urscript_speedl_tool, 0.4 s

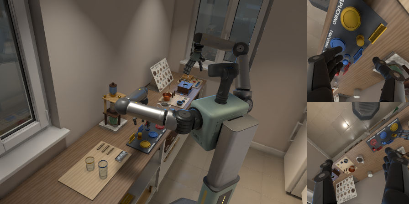R 369 636 1564, 0 100 0, -87 0 -50, 126, tips 0 -75 145, 23 74 147, 0 74 147, -23 74 147. L -1 1034 1372, 1 99 17, -100 2 -5, 75, tips 0 47 145, 23 -46 147, 0 -46 146, -23 -46 146. Base. Camera 1198, 5 52 85, 100 -9 0

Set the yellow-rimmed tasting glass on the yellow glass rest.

speedl(in_tool([0.000, 0.001, 0.000, 0.00, 0.00, 0.00]), a=5) # right
rq_move(0) # right
set_thumb([0.000, 0.000, 0.000]) # right
set_index([0.000, 0.000, 0.000]) # right
set_middle([0.000, 0.000, 0.000]) # right
set_ring([0.000, 0.000, 0.000]) # right
speedl(in_tool([0.166, 0.180, -0.037, -0.05, 0.08, -0.24]), a=5) # left
rq_move(101) # left
set_thumb([0.000, 0.000, 0.000]) # left
set_index([0.000, 0.000, 0.000]) # left
set_middle([0.000, 0.000, 0.000]) # left
set_ring([0.000, 0.000, 0.000]) # left
set_base([0.000, 0.000, 0.000])
